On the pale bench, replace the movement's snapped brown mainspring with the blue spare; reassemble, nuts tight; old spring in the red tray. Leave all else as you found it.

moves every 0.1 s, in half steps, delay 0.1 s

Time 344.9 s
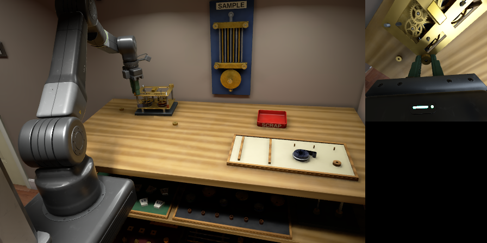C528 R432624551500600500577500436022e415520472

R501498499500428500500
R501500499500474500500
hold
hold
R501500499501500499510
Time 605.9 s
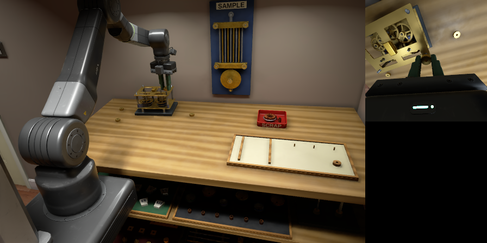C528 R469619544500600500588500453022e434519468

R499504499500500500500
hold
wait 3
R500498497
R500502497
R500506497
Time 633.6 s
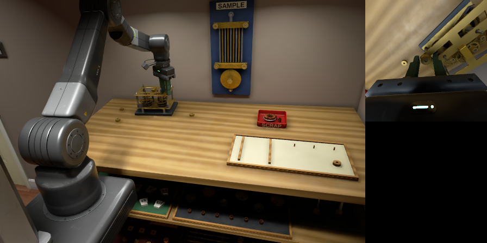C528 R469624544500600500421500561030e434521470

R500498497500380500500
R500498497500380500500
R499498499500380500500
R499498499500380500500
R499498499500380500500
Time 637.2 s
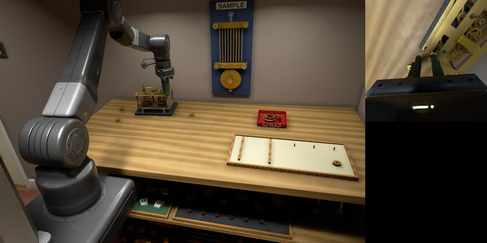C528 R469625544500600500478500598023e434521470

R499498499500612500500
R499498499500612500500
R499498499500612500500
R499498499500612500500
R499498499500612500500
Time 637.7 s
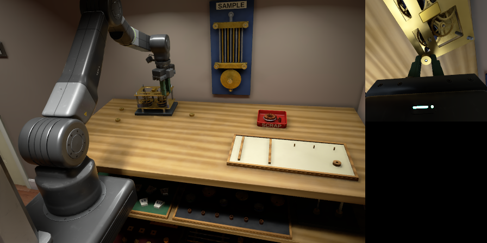C528 R469625544500600500573500568023e434521470

R500498497500602500500
R500498497500586500500
R500498497500566500500
R499498499500544500500
R499498499500526500500
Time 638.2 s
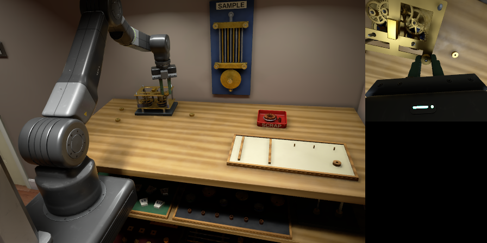C528 R469625544500600500600500505022e434521470

hold
hold
hold
R500498497500502500512
hold
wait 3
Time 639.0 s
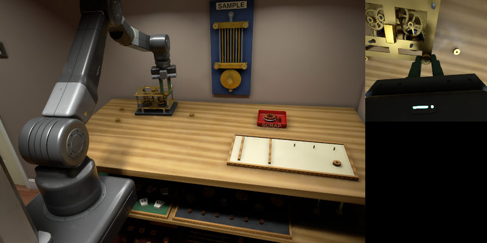C528 R469625544500600500600500500034e434521470

hold
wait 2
R499490499
R496478499
R486466503500496500500
R473460507500490500500
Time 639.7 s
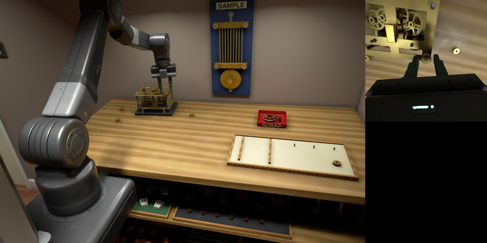C528 R469622544500600500600500500034e433520469

R449464517500470500500
R426470525500446500500
R418478528500422500500
R422486526500408500500
R428494523500402500500
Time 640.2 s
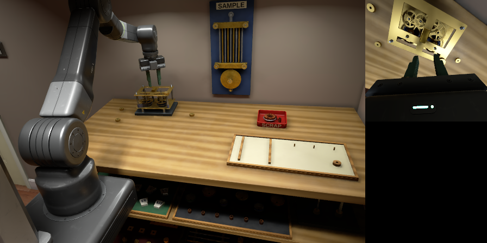C528 R452614550500600500589500546034e424518470

R430496523500398500500
R432500525500398500500
R432506522501400501500
R432510522501400501500
R435512522500398500500
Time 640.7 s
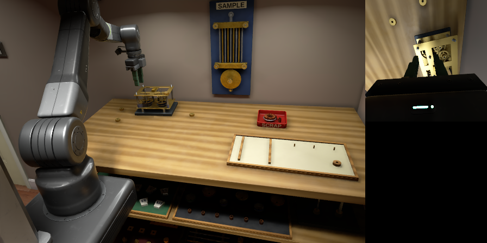C528 R434615557500600500516500599034e414521473

R435520522500398500500
R436526521500398500500
R440532519500398500500
R445542518500400500500
R446556519500404500500
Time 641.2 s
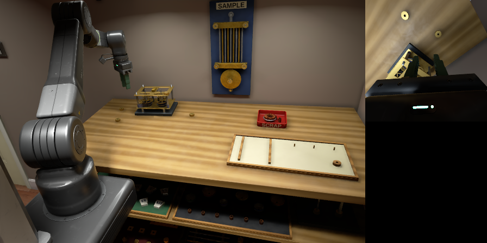C528 R416622563501600500429500570034e406529478

R452570517500414500500
R463574511501440501500
R480568505501466501500
R490550501500486500500
R496534499500496500500
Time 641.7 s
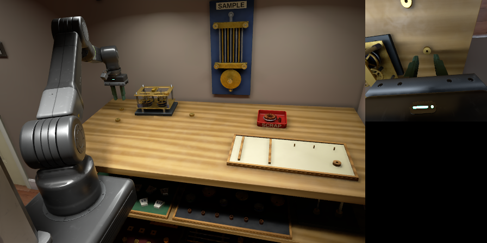C528 R407640567500600500402500521034e401541484

R500518497
R503508497
R501502499
hold
hold
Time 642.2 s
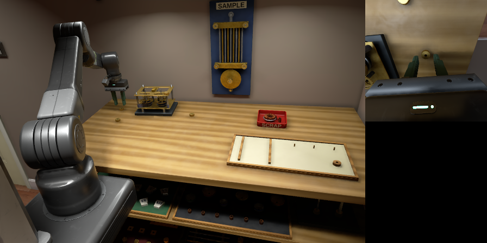C528 R406644567500600500402500520034e400543484

hold
hold
hold
R504498496
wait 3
R501508499
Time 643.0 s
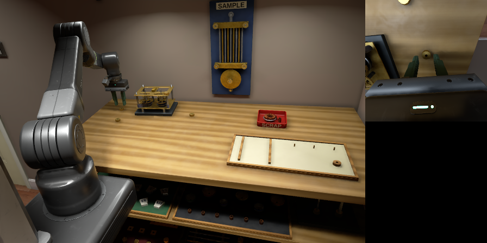C528 R406644567500600500402500520034e401542484

R501520499
R501528499
R501526499
R500518497
R500510497
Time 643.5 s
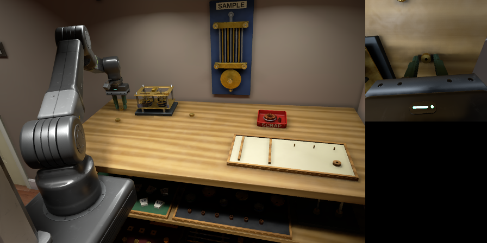C528 R406650567500600500402500520034e401546486

hold
hold
hold
R503498497500500500466
hold
hold
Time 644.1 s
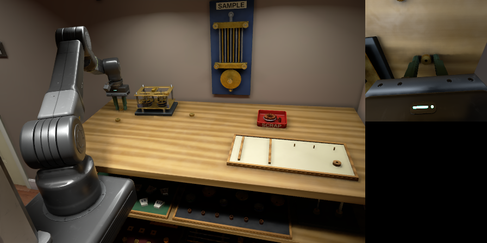C528 R407651567500600500402500520031e401547486

hold
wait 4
R500488497
R500474497500498500500
R501450499501490501500
R506432500500476500500
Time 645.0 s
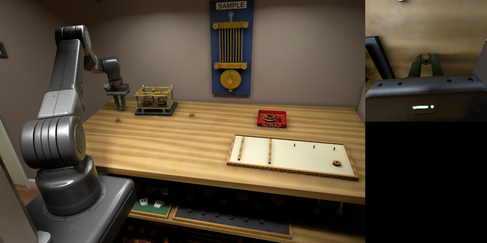C528 R406648567500600500402500519022e401543485

R511422500500444500500
R516426502500414500500
R523434503500398500500
R528442506500394500500
R534446509500394500500
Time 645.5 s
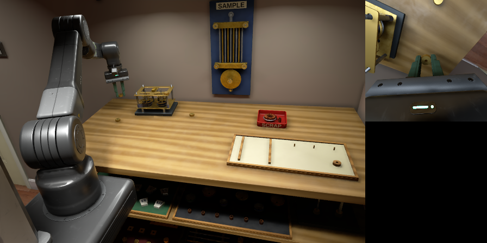C528 R410629568500600500412500453022e404536481

R540452509500394500500
R545458509500392500500
R551464512500392500500
R558474513500394500500
R563482516500400500500
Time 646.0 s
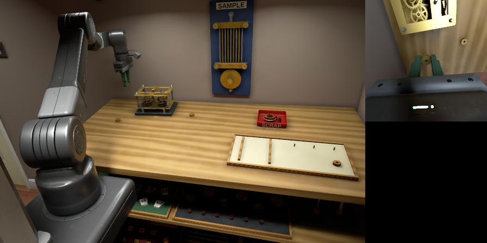C528 R422618571500600500491500400022e410537482

R566494516500422500500
R563502516501448499500
R547512510501472499500
R530514505
R513512502
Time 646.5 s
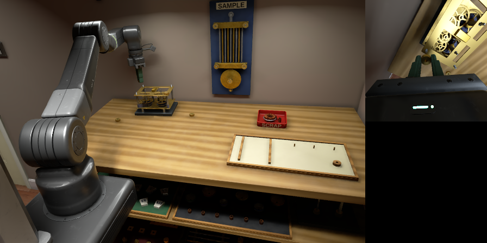C528 R437619575500600500543500410022e417545486

R504506499
R500502497
hold
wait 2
R500500497
R500504497
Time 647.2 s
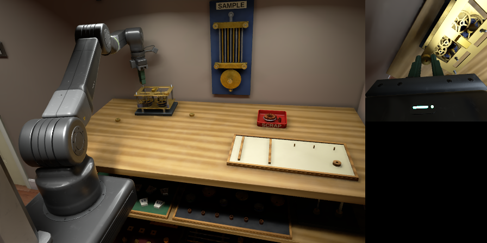C528 R438620576500600500542500409022e418546486

R500508497
R500510497
R500508497
R501508499
R501508499
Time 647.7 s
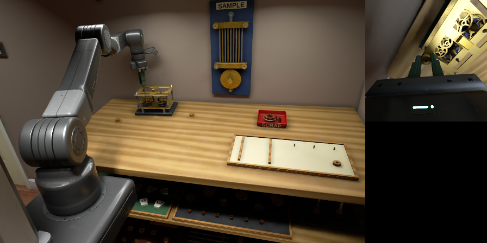C528 R438623576500600500542500409022e418547487

R500510497
R500508497
hold
R501498499
hold
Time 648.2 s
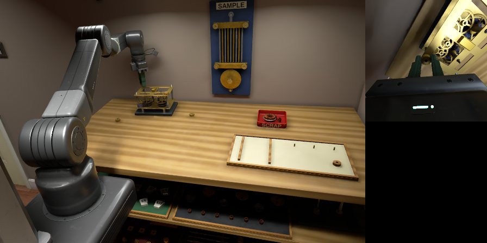C528 R438623576500600500542500409022e418547487

hold
hold
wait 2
R500498497500548500500
R500500497500596500500
R500500497500616500500
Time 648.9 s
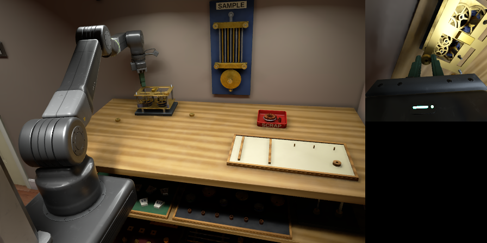C528 R438623576500600500509500400022e418547487

R501500499500616500500
R501500499500616500500
R501500499500618500500
R501500499500618500500
R501500499500618500500
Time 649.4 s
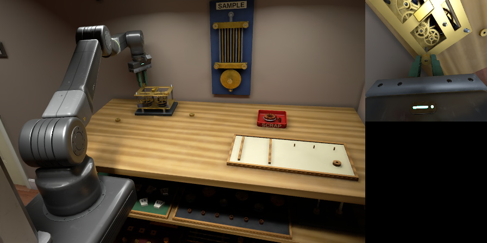C528 R438624576500600500416500445022e418547487

R501500499501618499500
R501500499501618499500
R501500499500616500500
R501500499500616500500
R501500499501618499500
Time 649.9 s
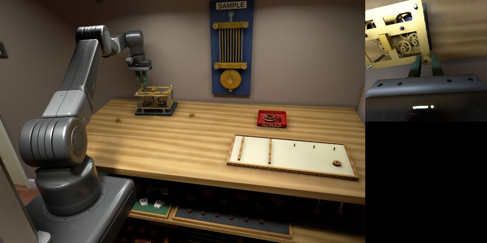C528 R437624576500600499413500549022e418547487

R501500499501618499500
R503500497500618500500
R503500497500618500500
R503500497500616500500
R503500497501616499500
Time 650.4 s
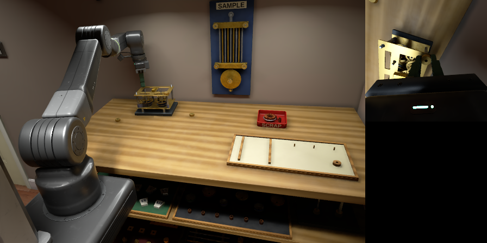C528 R437624576500600500503500600022e418547487

R503500497501618499500
R503500497500610500500
R503500497500570500500
hold
hold
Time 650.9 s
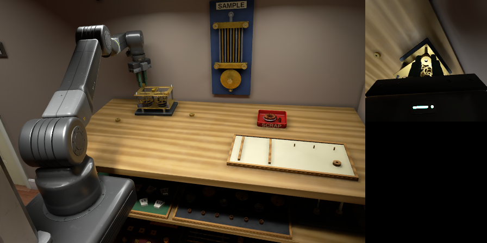C528 R437624576500600500570500572022e418547487

hold
R503500497500500500510
R503500497500500500508
hold
hold
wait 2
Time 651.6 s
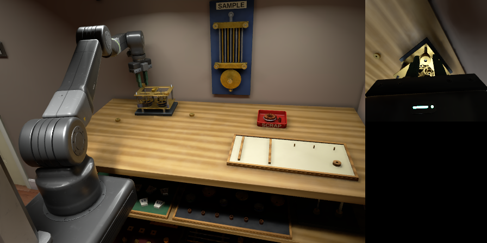C528 R438624576500600500570500571030e418547487

R500498497500474500500
R500498497500432500500
R500498497500402500500
R500498497500392500500
R500498497500390500500
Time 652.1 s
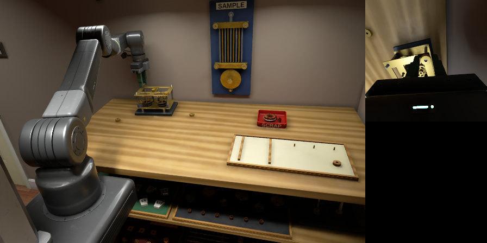C528 R438624576500600500514500599030e418547487

R500498497500390500500
R500498497500390500500
R500498497500390500500
R500498497500390500500
R501498496500390500500
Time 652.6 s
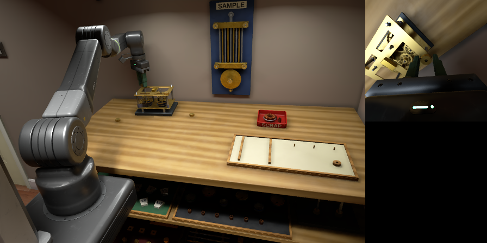C528 R438624576500600500423500564030e418547487

R501498496500392500500
R500498497500392500500
R500498497500390500500
R500498497500390500500
R500498497500390500500
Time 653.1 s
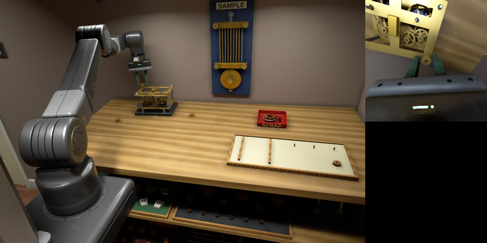C528 R438624576500600500405500468030e418546487

R500498497500390500500
R500498497500390500500
R501498499500390500500
R501498499500416500500
R501498496500458500500
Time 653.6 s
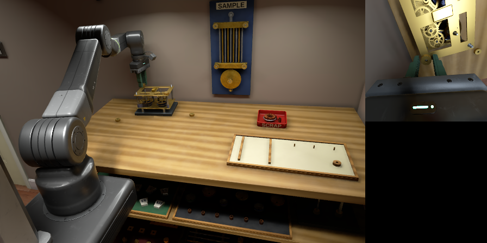C528 R438624576500600500471500404030e418547487

hold
hold
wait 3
R499500499
hold
hold
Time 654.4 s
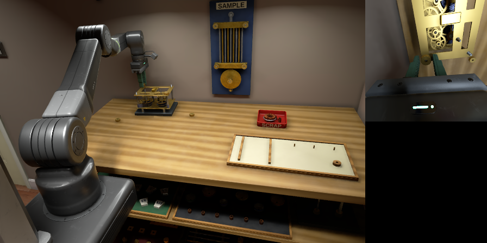C528 R438624576500600500476500403030e418547487

hold
R500496497500500500470
hold
hold
hold
hold
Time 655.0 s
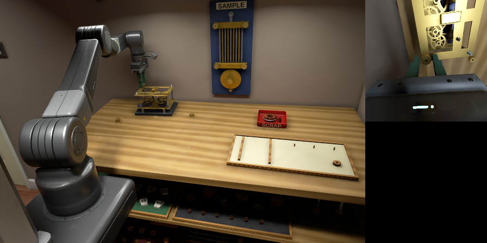C528 R437624576500600500476500403022e418547487

hold
R501498496500508500500
R501498496500546500500
R500498497500586500500
R500498497500606500500
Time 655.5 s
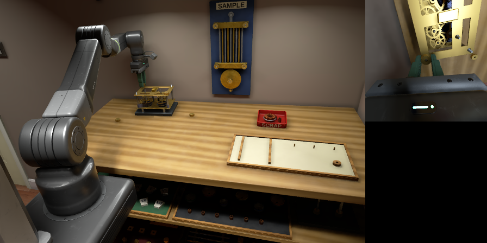C528 R438624576500600500454500411022e418547487

R500498497500608500500
R501498496500608500500
R501498496500610500500
R501498496500610500500
R500498497500610500500
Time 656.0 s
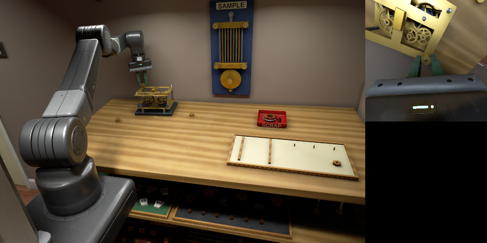C528 R438624576500600500400500491022e418547487

R500498497500610500500
R500498497500610500500
R500498497500610500500
R500498497500610500500
R500498497500610500500
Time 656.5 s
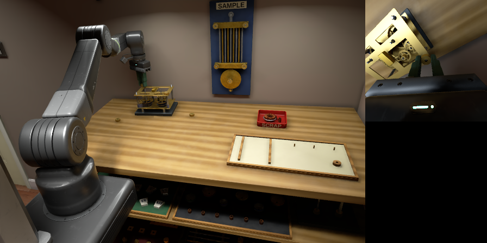C528 R438624576500600500441500580022e418547487

R500498497500610500500
R500498497500610500500
R500498497500610500500
R500498497500610500500
R500498497500602500500
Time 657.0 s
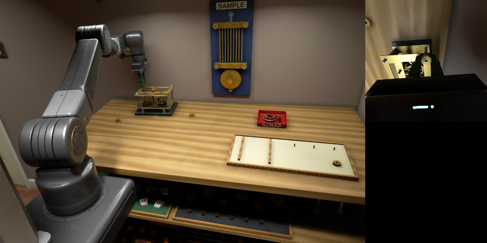C528 R438624576500600500537500593022e418547487

R500498497500564500500
hold
R500498497500504500500
hold
hold
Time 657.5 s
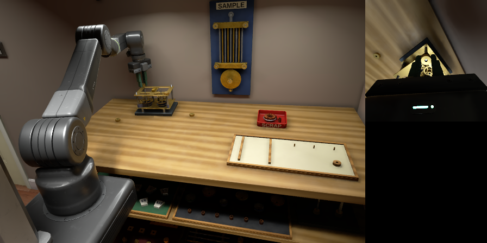C528 R438624576500600500570500572022e418547487

R500498497500500500510
R500498497500500500508
hold
hold
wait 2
R500500497500492500500
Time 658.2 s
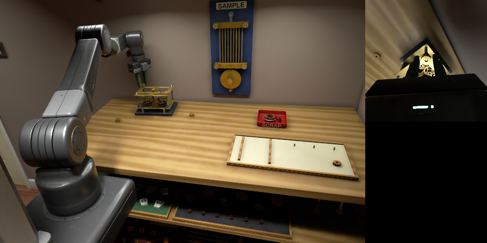C528 R438624576500600500570500572030e418547487

R500498497500454500500
R500498497500414500500
R500498497500394500500
R500498497500390500500
R500498497500390500500
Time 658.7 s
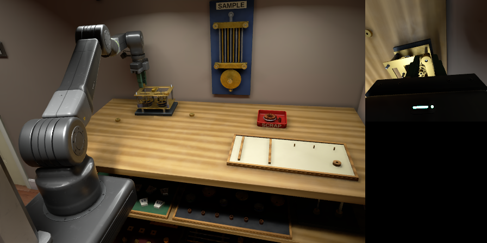C528 R437624576500600500514500599030e417546487

R503498497500392500500
R503498497500392500500
R500498497500390500500
R500498497500390500500
R500498497500390500500
